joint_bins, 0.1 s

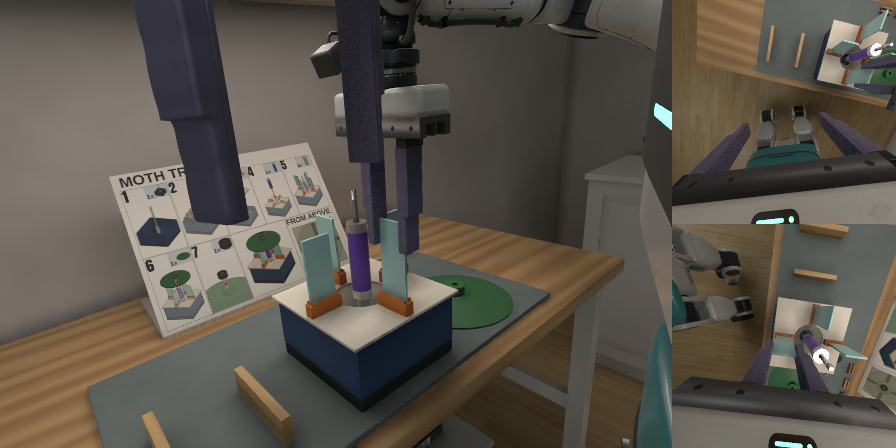R joints 126 63 -111 124 -71 89 -11, 358 -258 199, 1 2 -100, 94 -35 0, 39. L joints 124 8 -82 97 -55 97 -86, 303 -35 328, 0 0 -100, 0 -100 0, 128. Torso joints 339. Camera 169 149 364, 52 -80 -30, -85 -52 -10

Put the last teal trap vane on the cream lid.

127 128 128 129 127 127 129 55 128 128 128 128 128 128 128 255 128
